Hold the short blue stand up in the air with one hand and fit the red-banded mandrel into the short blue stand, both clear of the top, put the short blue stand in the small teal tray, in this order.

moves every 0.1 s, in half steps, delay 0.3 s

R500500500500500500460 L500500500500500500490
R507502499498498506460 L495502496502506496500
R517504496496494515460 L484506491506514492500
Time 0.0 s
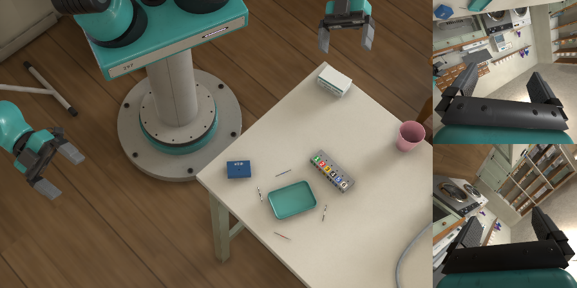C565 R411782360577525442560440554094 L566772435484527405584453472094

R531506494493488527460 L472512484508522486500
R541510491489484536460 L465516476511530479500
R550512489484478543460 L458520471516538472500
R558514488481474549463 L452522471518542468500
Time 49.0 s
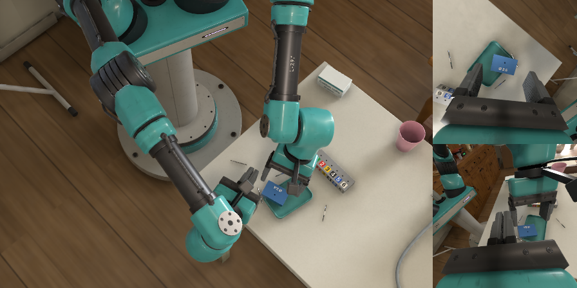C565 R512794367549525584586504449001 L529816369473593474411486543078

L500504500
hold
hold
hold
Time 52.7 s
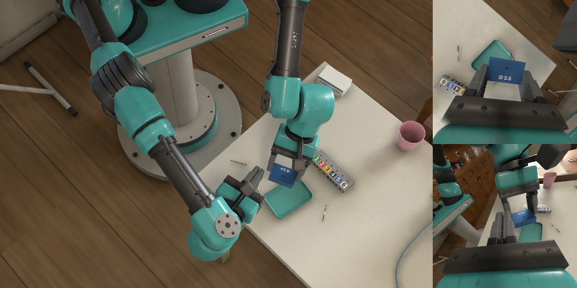C565 R518791367557515581581503442001 L532807374476586455407492535060

R530506526509506493500
R520506519
R514506513
R508504508
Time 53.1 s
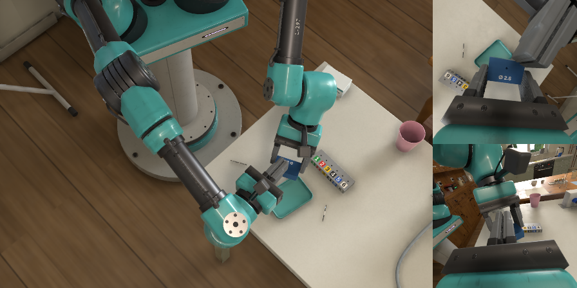C565 R531789372568495573573502432001 L533803377476584450406492532060

R504502506
hold
hold
hold
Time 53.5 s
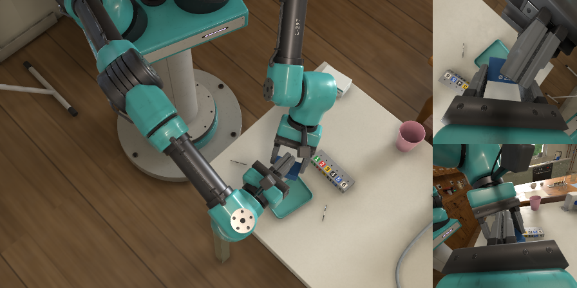C565 R534790375569493572573502431001 L533804377476584450406492532060

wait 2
R499502497
R498506495
hold
R500504500
R500502500
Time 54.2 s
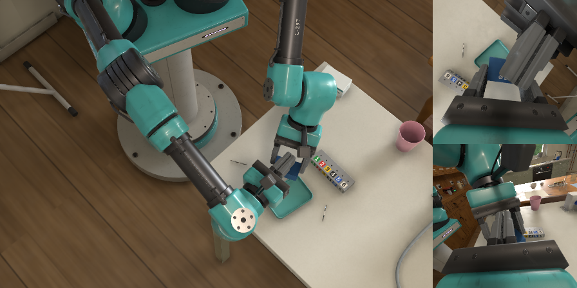C565 R534790375569493572573502431001 L533804377476584450406492532060

hold
hold
hold
hold
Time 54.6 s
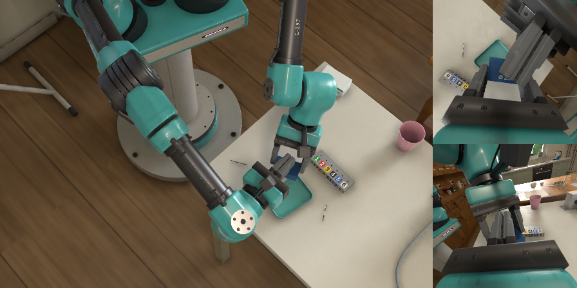C565 R534791375569493573573502431001 L533804377476584450406492532060

R500502500
hold
R498504499
R498504499
R500506500
R500508500
R499510497
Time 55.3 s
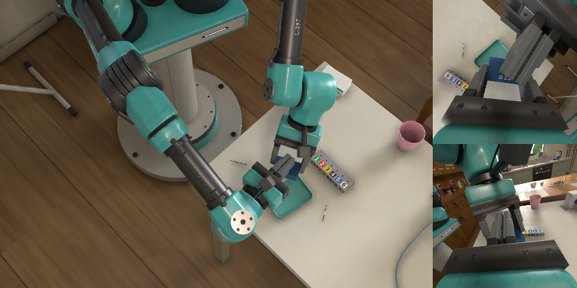C565 R534791375569493573573502431001 L533804377476584450406492532060

R499508497
R500498500
hold
hold
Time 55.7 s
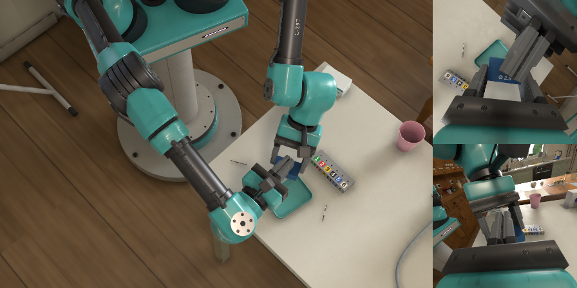C565 R534793375569493573573502431001 L533804377476584451406492532060

R500500500
hold
hold
R500500500500500500511
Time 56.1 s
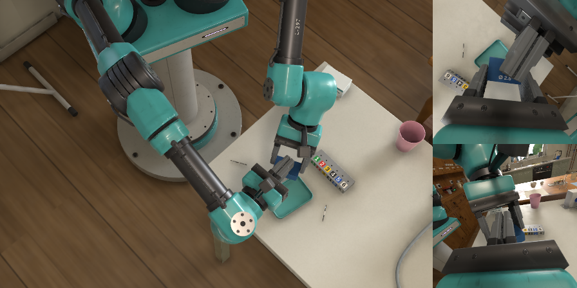C565 R534793375569493573573502431001 L533803377476584450406492532060

hold
hold
hold
hold
hold
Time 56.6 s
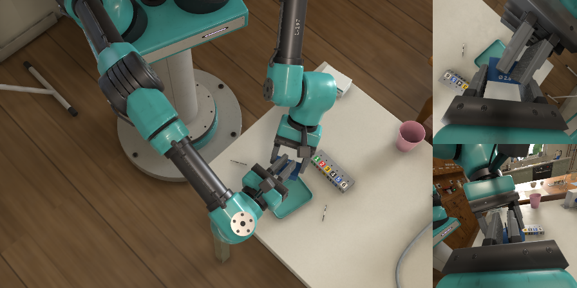C565 R534793375569493573573502431012 L533804377476584450406492532060

R490494489
R476488475
R459482458495502502500
R448480449488502508540 L500500500500498500500
R439484450475506518540 L500502496503492499500
R439492461462508527540 L500506489507484499500
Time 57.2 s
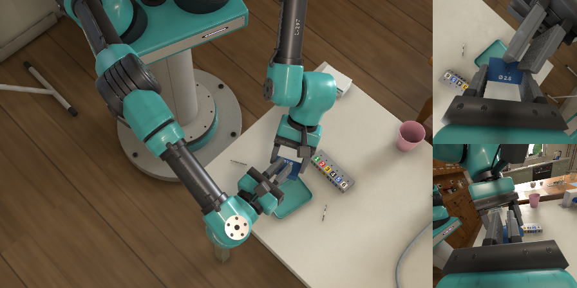C565 R530791371569494572573502431012 L533804377476584450406492532060

R435494470456510531540 L501512483510472498500
R430500476454510532540 L503516477512464498500
R432504486457508529540 L502516475510462498500
R438506493460508527540 L502518475508460497500
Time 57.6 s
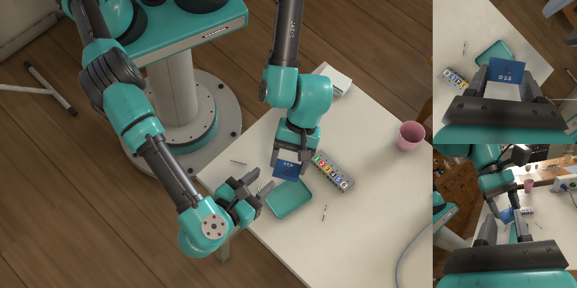C565 R517788361571520568569497428038 L533805375481586452403492523060

R441506494463508525534 L501520478506458496500
R444504493466508524500 L502526486506456496500
R448504495466506523500 L503530488504456495500
R458502497472506519500 L505530493502458494500
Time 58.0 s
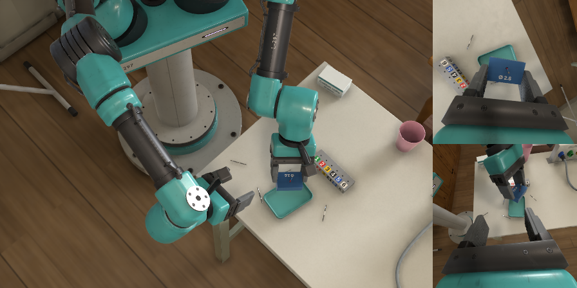C565 R502789358567553551566488426074 L534809370497589455400493493060

R468502497481504514500 L504528500501460494500
R481502498488502508500 L504522502498468495500
R490502498494502504500 L503518499499478497500
R496500498497502503500 L502514501498488499500
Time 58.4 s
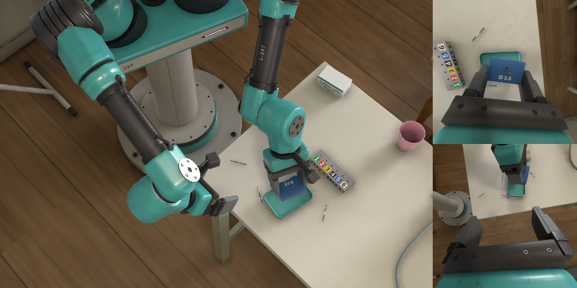C565 R492790357560572534565481426094 L534815368514591460408498462060

L500510500500494500500
L500504500500498500500
hold
hold
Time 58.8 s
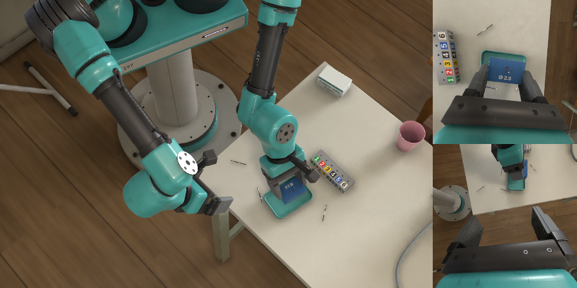C565 R490790356558576530564480426094 L535819368522590462414499449060

hold
hold
L500510500500498500500
L500522500
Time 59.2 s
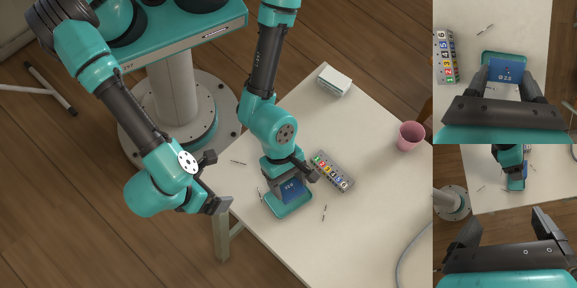C565 R490790356558576530564480426094 L535819368522590462414499448060

L502532501500498500500
L502534501500496500500
L500532500
L498526499
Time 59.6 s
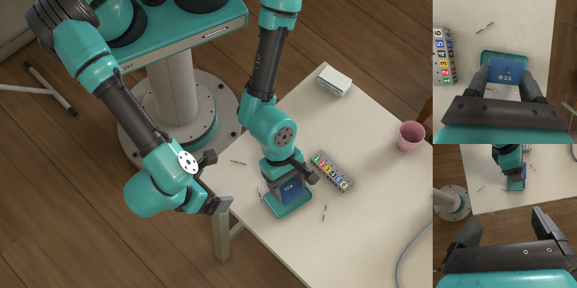C565 R490790357558576530564480426094 L535823368523590463415499447060

L500520500
L502514501
L502508501
L500504500
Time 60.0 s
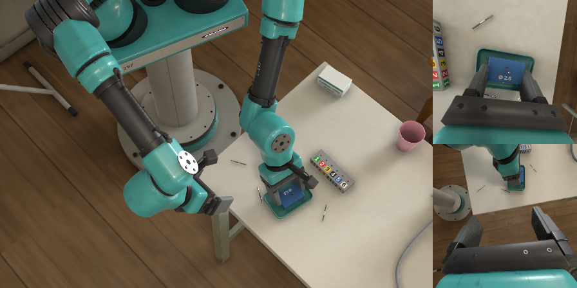C565 R490790357558576530564480426094 L535829368523590463416499446060

hold
hold
L498502499500500500500
L498504499500500500510
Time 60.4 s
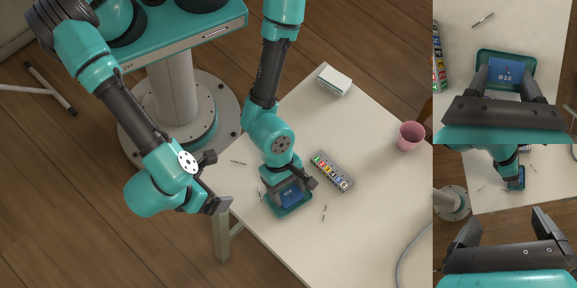C565 R490790357558576530564480426094 L535831368523590463416500446060

L500504500500500500509
hold
hold
L500496500
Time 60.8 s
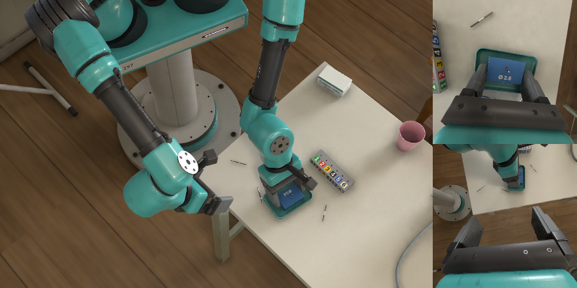C565 R490790356558576530564480426094 L535831368524590463416500446069

L500484500
L498470499
L497448501
L497428507500500500525
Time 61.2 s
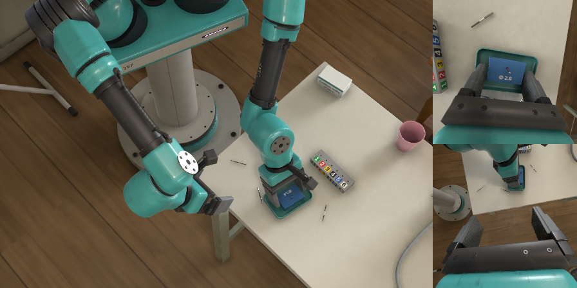C565 R490790356558576530564480426094 L535831368524590463416500446069

L487418520
L480418533
L475428537
L478444536
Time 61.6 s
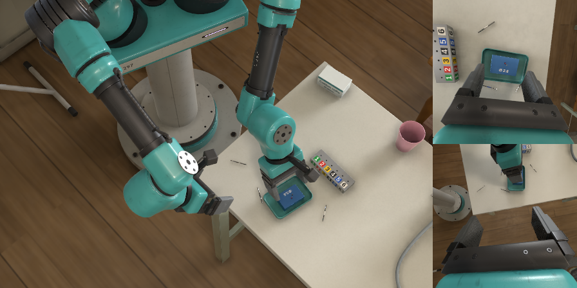C565 R490790356558576530565480426094 L534818369523590463416500446076

L482460527
L488474519
L493488510
hold
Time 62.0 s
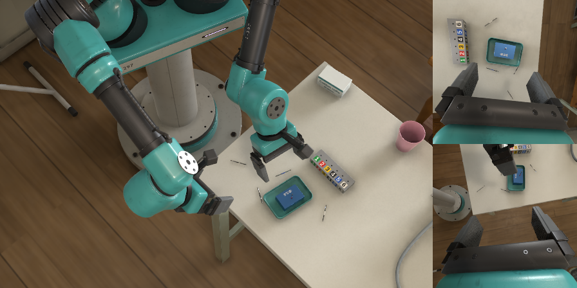C565 R490790356558576530565480426094 L529804377524590463416500446094

hold
hold
hold
hold
